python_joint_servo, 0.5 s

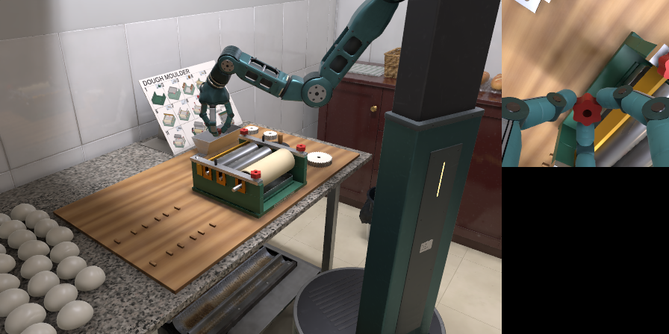R joints -57 26 90 -19 -81 -154, 376 392 161, 0 -1 -100, -88 -47 1, 25, tips 0 -19 152, 18 11 152, -19 11 152. Torso joints 715. Base. Camera -788 871 644, 80 -41 -44, -46 -89 -1
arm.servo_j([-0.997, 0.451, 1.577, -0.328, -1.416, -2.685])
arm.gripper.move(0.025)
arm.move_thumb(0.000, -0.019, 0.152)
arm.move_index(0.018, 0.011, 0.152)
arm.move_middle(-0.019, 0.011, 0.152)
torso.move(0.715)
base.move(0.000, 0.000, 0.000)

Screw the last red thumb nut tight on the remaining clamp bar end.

arm.servo_j([-1.198, 0.544, 1.440, -0.227, -1.327, -2.810])
arm.gripper.move(0.009)
arm.move_thumb(0.000, -0.009, 0.148)
arm.move_index(0.004, 0.003, 0.145)
arm.move_middle(-0.005, 0.004, 0.146)
